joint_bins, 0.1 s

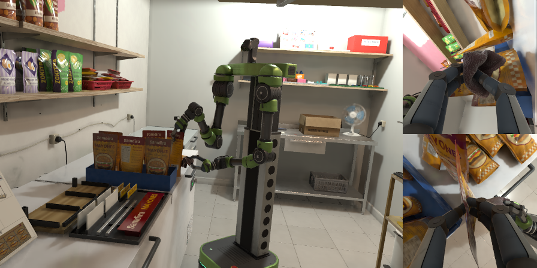R joints -23 6 134 -26 -100 167, 470 -175 1089, 8 -41 -91, -98 -20 0, 0, tips 0 -9 147, 12 1 144, -12 4 148. L joints -81 -7 83 -79 -67 68, 343 -182 941, 80 -51 32, 51 30 -80, 0, tips 0 11 145, 12 -7 147, -12 -5 147. Torso joints 680. Base. Camera 1457 1576 1477, -55 -82 -17, -83 55 6

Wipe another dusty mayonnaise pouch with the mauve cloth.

128 127 128 128 129 129 0 128 128 128 128 128 128 128 128 128 128 128 128 128 128 128 0 128 128 128 128 128 128 128 128 128 128 128 128 128
